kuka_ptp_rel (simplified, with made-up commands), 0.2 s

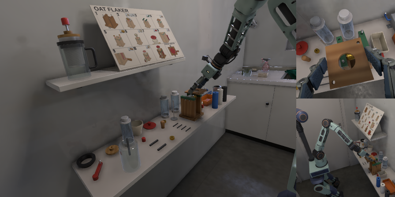R joints -23 29 -62 118 87 41 84, 568 -190 208, 64 0 -77, 1 -100 1, 91. Torso joints 355. Base. Camera 108 597 480, 71 -62 -33, -68 -73 -11

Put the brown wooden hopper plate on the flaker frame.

PTP_REL {A1 2.66, A2 3.55, A3 1.42, A4 -4.25, A5 0.48, A6 1.90, A7 1.82}
GRIP(81.6)
SET_torso({t1 0.8})
